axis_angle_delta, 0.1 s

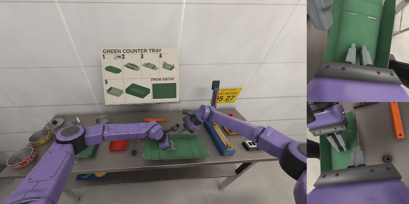R 572 -84 76, -11 64 -76, 98 18 1, 0. L 498 -57 19, 10 -56 -82, -99 -17 0, 18. Base. Camera 133 12 628, 79 10 -60, 13 -99 0

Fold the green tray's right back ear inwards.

right position: 2.7 -4.5 1.6; rotation: -0.90 -0.12 -0.42 5.7
left position: 0.1 -0.1 -1.1; rotation: 0.83 0.49 0.28 0.6; gripper: 1.8
base: 0.0 0.0 0.0
